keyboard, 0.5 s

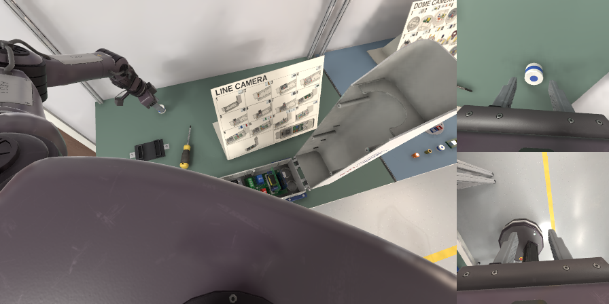R 526 553 -191, 0 100 -1, 18 -1 -98, 50. L -307 709 544, 26 95 16, -52 0 86, 53. Base. Head 20 66. Camera 1607, 0 91 41, 100 0 0

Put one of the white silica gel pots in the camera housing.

L> a1 f19 w1 x30
